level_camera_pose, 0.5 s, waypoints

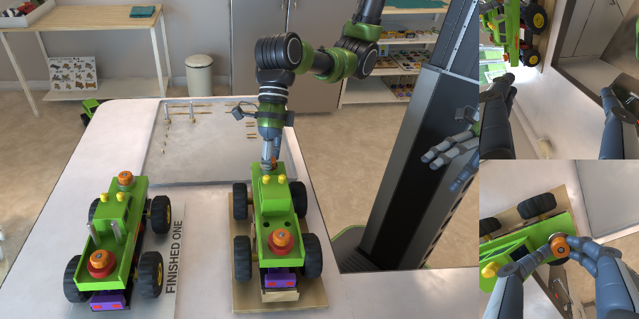R 66 484 602, 2 100 4, 22 -5 98, 20, tips 0 -18 144, 12 19 145, -12 19 146. L 426 468 533, -66 72 -23, 68 69 23, 126, tips 0 75 145, 12 -74 147, -12 -74 147. Base. Camera 1567, 0 63 78, 100 0 0
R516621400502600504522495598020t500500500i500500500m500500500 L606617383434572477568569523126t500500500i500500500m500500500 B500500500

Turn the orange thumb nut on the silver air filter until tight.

R517621400501600504499496600029t500496500i500504500m500504500
